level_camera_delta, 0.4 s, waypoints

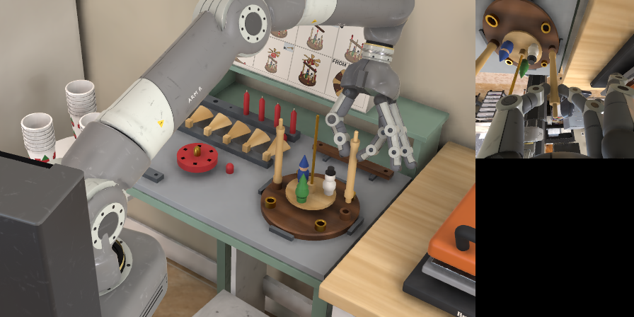R 244 894 1258, -19 87 -46, 86 -8 -51, 11, tips 0 -20 176, 30 106 172, 0 15 178, -30 95 177. Camera 1095, 1 59 81, 100 -2 0

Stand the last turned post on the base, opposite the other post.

R498507492499505501489t500509497i500502499m500486495r500500500
